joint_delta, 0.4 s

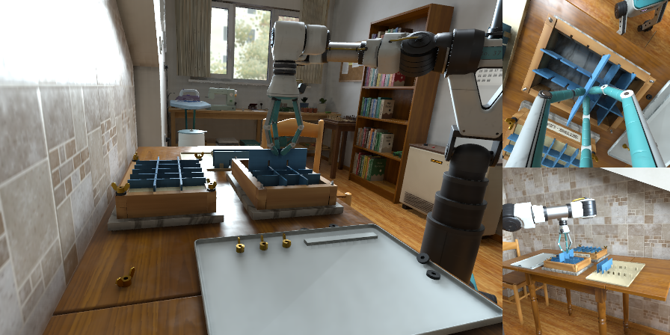R joints 45 94 -41 124 91 -89 -12, 413 -495 127, -3 -1 -100, 72 69 -3, 6, tips 0 -7 199, 9 5 199, -9 6 199. Torso joints 274. Base. Camera 1143 -177 288, -85 -47 -26, -49 87 5

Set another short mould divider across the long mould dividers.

R495502495502495510501494t500507498i496494498m504495498 B500500500
